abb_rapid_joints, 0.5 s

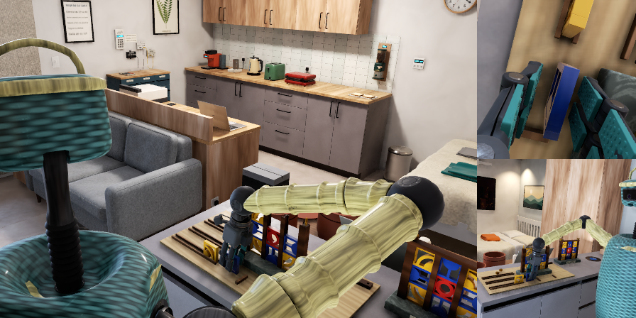R joints 118 49 56 119 98 60 9, 664 -164 54, 11 15 -98, 82 -57 1, 40. Torso joints 690. Base. Camera -429 -320 821, 93 12 -36, 15 -99 4
MoveAbsJ [117.6,48.6,56.1,119.4,97.9,60.0,9.1], vmax, fine, tool0;
g_MoveTo 40.2;
Set_torso [689.8];
Set_base [0.0,0.0,0.0];

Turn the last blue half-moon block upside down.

MoveAbsJ [110.8,65.7,58.5,127.4,84.7,32.7,6.8], vmax, fine, tool0;
